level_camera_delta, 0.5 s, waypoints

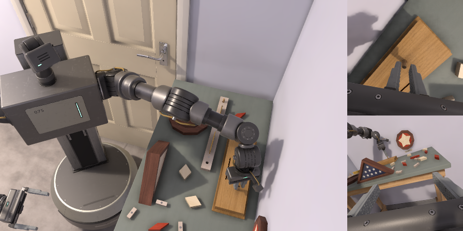R -471 1128 402, 99 7 -13, -14 11 -98, 110. L 253 1155 511, 3 100 -5, -97 2 -22, 18. Base. Camera 1232, 0 81 59, 100 0 0

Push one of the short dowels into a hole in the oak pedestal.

R500500500 L502497501506503502500 B500500500
